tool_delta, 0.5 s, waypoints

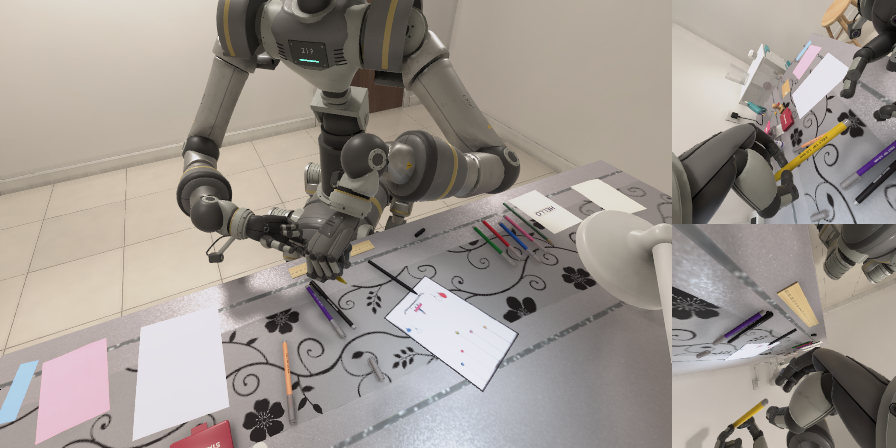R -84 480 454, 69 -22 -69, 67 55 50, 25, tips 12 20 104, 20 58 105, 5 58 105, -8 34 55, -18 32 50. L -13 450 360, 18 95 -25, 79 1 62, 0, tips 15 -29 90, 16 -46 91, 5 -37 54, -8 -35 49, -18 -35 44. Camera 605, -1 67 74, 100 2 0

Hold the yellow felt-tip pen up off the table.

R503498517503497500501t500500500i500501500m500500500r499499500l500500500 L500500500500500500500t501496498i501503498m500500500r500501501l500500500
